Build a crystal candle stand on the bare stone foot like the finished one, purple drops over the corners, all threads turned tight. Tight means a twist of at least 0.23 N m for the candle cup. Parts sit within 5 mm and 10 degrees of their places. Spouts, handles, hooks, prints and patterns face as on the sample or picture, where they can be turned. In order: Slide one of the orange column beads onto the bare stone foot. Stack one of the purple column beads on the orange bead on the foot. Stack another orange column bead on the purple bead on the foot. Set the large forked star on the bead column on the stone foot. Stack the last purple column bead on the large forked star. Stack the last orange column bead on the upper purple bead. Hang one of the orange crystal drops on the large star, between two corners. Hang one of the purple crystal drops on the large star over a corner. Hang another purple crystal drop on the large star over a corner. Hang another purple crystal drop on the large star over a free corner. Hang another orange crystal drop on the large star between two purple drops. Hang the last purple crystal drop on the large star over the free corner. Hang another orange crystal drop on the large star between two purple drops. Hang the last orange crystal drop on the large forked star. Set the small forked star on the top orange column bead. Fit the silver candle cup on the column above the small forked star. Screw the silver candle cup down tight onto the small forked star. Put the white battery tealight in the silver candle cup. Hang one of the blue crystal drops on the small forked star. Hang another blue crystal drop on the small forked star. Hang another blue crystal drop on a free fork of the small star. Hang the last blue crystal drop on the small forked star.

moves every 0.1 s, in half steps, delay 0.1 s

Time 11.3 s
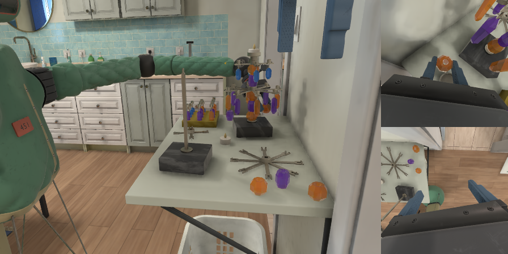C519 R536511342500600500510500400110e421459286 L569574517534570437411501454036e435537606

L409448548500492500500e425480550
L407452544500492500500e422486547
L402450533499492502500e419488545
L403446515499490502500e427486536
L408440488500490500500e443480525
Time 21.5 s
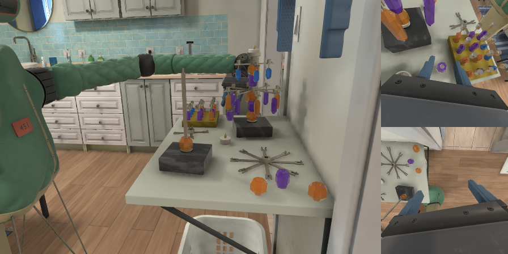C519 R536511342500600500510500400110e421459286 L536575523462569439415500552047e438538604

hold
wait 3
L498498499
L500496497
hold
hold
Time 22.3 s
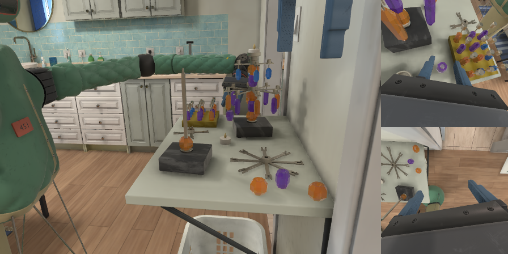C519 R536511342500600500510500400110e421459286 L536575522462569439415500552047e439538604

L497498500
hold
L497502500
L497510500
L497522500500502500500
L500536500e513512489
L500542500
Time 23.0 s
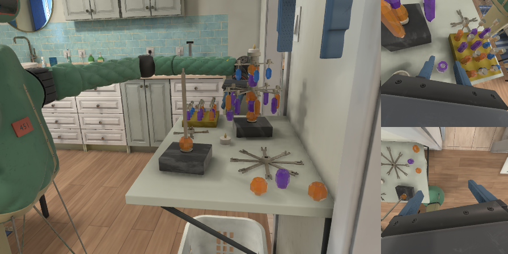C519 R536511342500600500510500400110e421459286 L536580522462569439415500553047e439539604

L497538500
L497526500
L497512500500500497500
hold
L497498500
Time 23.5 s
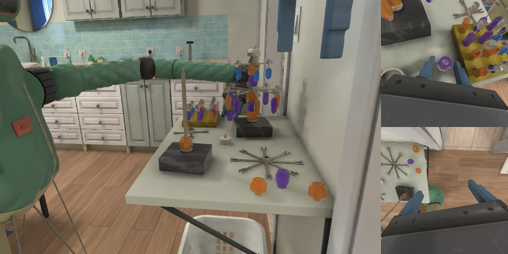C519 R536511342500600500510500400110e421459286 L536586522462569439415501553047e439542604

hold
L498498499500500500478
hold
hold
hold
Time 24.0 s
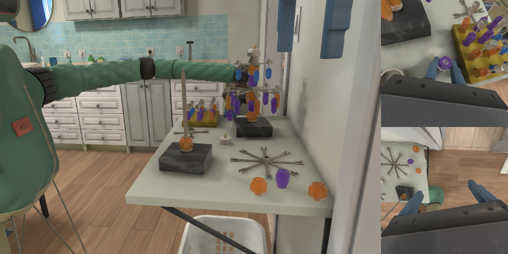C519 R536511342500600500510500400110e421459286 L536586522462570439415501553029e439542604

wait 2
L500486500500498500500
L498470499500494500500
L491442491500488500500
L482422480500482500500
L469412461500474500500e476470517
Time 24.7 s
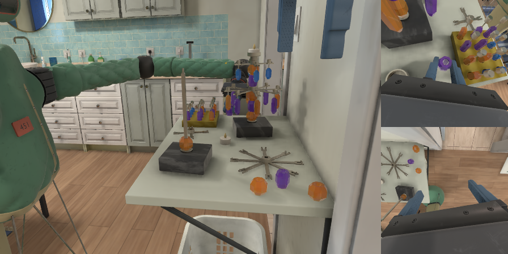C519 R536511342500600500510500400110e421459286 L535579521466570437412500548029e437540605

L455414446500470500500e468464521
L449418434500466500500
L450426429498464499500
L451428423498462499500
L454432420497462500500
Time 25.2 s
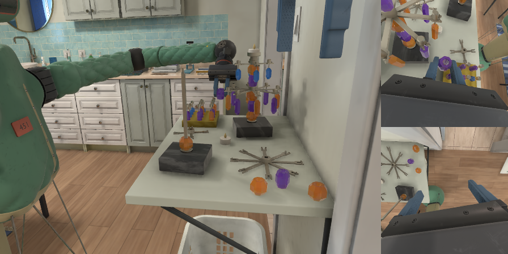C519 R536511342500600500510500400110e421459286 L524559506485570430402501521029e427531612

L458434418499460502500e485462504
L461436413500458500500e491454499
L464438410498460499500e503452490
L466442407498460499500e509446484
L469444406500458500500e516432474
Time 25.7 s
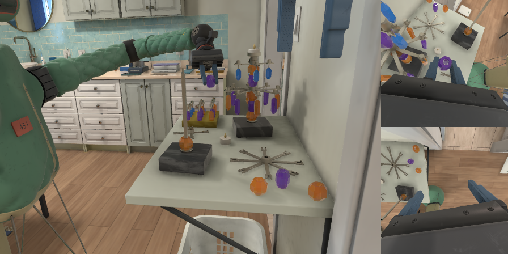C519 R536511342500600500510500400110e421459286 L514542481513569429402501482029e421518613

L470446407500458500500e520424468
L470446407498458499500e525418459
L470446407498460499500e526406450
L470446407500462500500e528396437
L469444409500462500500e528390427
